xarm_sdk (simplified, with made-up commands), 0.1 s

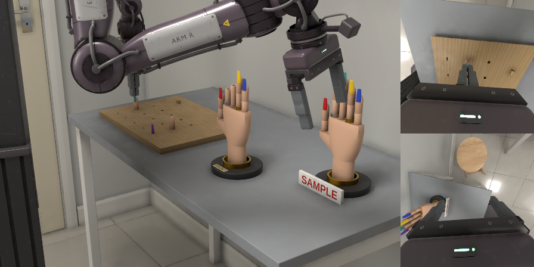R 449 -365 1025, 23 -8 -97, -85 -51 -16, 110. L 291 573 828, 0 0 -100, 97 24 0, 3. Base. Camera -64 -1261 1346, 28 90 -34, 95 -31 -2
right.set_servo_cartesian([449.1, -365.5, 1024.9, -170.7, -10.7, -60.7])
right.set_gripper_position(850)
left.set_servo_cartesian([291.0, 572.6, 828.1, -179.9, 0.1, 104.1])
left.set_gripper_position(22)
base.move(0.0, 0.0, 0.0)

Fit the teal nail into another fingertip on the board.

left.set_servo_cartesian([290.8, 572.5, 824.2, -179.9, 0.1, 104.1])
left.set_gripper_position(0)
